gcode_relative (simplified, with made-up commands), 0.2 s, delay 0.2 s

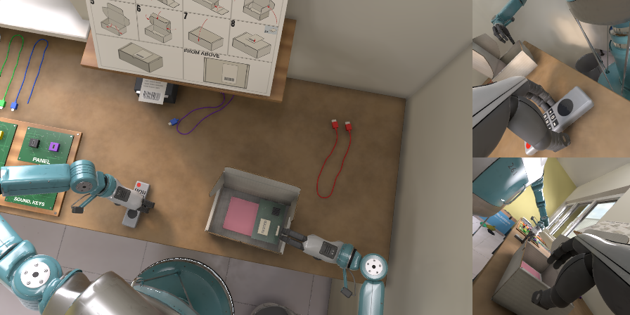R 442 -225 102, -4 59 -81, -4 80 59, 55, tips 15 12 125, 21 82 125, 4 82 125. L 328 237 15, -4 -1 -100, -18 98 0, 54, tips 15 -12 124, 21 -82 125, 4 -81 125. Base. Camera 342 -99 1286, 20 10 -98, 46 -89 0

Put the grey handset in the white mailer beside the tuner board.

T1 G91 G1 X0.2 Y-0.3 Z-0.2 A0.0 B0.1 C0.2 S55.0
T2 G91 G1 X0.0 Y0.0 Z0.0 A0.0 B0.0 C0.0 S54.4
T2 M100 (middle) 0.1 -1.0 -0.1
